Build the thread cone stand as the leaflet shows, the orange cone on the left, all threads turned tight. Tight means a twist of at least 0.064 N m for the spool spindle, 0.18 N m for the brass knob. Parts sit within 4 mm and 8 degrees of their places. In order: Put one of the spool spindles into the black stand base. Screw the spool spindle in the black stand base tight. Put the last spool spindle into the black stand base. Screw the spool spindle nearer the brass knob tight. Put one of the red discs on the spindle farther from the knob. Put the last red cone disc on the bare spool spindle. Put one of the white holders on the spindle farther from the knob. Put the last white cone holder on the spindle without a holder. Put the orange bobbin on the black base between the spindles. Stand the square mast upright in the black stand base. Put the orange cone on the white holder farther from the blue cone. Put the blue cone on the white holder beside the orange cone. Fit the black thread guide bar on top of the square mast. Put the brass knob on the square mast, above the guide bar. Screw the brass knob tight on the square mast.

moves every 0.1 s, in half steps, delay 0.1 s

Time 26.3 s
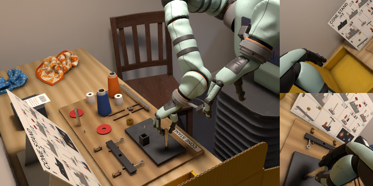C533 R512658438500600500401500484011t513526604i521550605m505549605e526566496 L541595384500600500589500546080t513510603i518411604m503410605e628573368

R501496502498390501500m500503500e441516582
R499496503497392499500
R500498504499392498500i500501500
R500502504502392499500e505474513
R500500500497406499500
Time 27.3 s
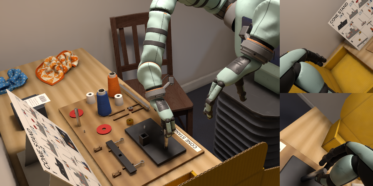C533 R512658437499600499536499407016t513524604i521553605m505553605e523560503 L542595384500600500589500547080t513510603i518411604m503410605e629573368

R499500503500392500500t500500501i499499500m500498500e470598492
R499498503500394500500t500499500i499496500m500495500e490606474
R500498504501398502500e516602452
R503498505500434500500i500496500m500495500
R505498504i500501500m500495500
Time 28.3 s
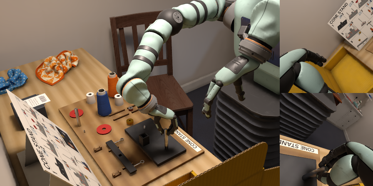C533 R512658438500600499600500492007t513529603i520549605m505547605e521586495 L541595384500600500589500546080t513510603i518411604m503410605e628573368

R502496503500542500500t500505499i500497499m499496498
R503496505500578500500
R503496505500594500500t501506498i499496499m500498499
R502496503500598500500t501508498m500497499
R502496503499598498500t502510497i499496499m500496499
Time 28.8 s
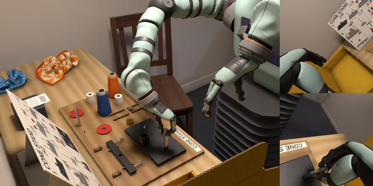C533 R512658438499600500579501438006t512529603i520548605m505547604e515576506 L541595384500600500589500546080t513510603i518411604m503410605e629573368

R502496503497600499500i499495498m500495498
R502496503500600500500
R503498501500598500500
R503498501500598500500
R502498503500598500500
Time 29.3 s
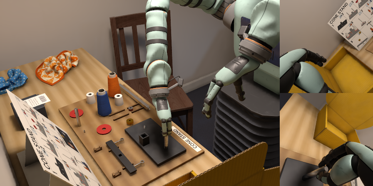C533 R512658438500600500496500400005t512529604i520547604m505547604e517561511 L541595384500600500589500547080t513510603i518411604m503410605e629573368

R501498502500598500500
R501496502500598500500e562482439
R501496502501598502500e535506457
R501498502501598502500e509526472
R501498502500598500500e501538474
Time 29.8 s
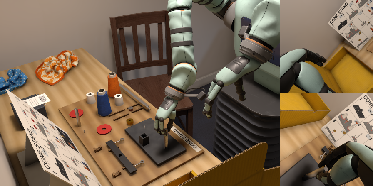C533 R512658438500600499422499437006t512529604i520547604m505546604e531555497 L542595384500600500589500547080t513510603i518411604m503410605e628573368

R501498502500598500500t503511496m500496498e495550475
R503498501502598499500e494560473
R501498502502598499500
R501498502500598500500
R501498502498590501500t502508498i499497499m500498499e525550463
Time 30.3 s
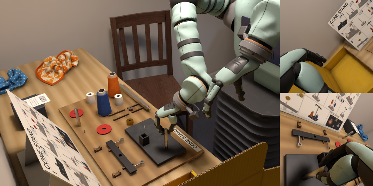C533 R512658438500600500406500534006t513529604i520547604m505546604e532566489 L541595384500600500589500547080t513510603i518411604m503410605e628573368

R503498501498554501500t500503500i500499500m500499500
Rt500499500i500501500m500501500
Rt500498500i500501500m500501500
R501498502500492500500i500501500m500502500
R501498502500454500500i500501500m500501500
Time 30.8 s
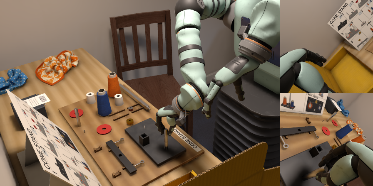C533 R512658438499600500422500563009t513527604i520549605m505548604e536572485 L541595384500600500589500547080t513510603i518411604m503410605e628573368

R499498503500412500500
R499496503500394500500
R502496503499392498500
R502498503499392498500
R501498502498390501500t500501500
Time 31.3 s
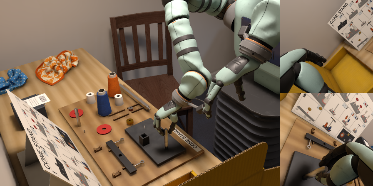C533 R512658438500600500400500493010t513527604i520550605m505549605e526566496 L541595384500600500589500546080t513510603i518411604m503410605e628573368

R501498502498392501500
R501498502499392498500
R500498504499390498500e471502558
R502500503499392498500m500499499
R502498499497406499500
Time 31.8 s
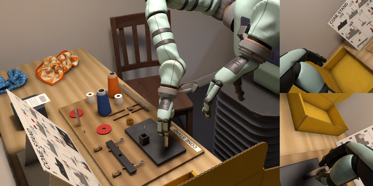C533 R512659438500600500457500410010t513528604i520550605m505549605e512568516 L541595384500600500589500547080t513510603i518411604m503410605e629573368

R501492497496418500500e574448412
R501488497497418502500e548486436
R504494502502406499500e507530468
R503498505502396499500t500503499e480562489 Le497500499
R501498506502392499500e471584494
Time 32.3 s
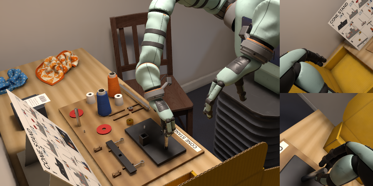C533 R512658437500600499551499414011t513525604i520550605m505548604e522561503 L542595384500600500589500547080t513510603i518411604m503410605e629573368

R500500504500392500500t500501500i500498500m500499501e478600482
R498500501501392502500t499499501i500497501e500608468
R501498502501408502500m500502501
R502498503502450499500t499500500i500501500m500501500
Rt501506498i499498498m500498499
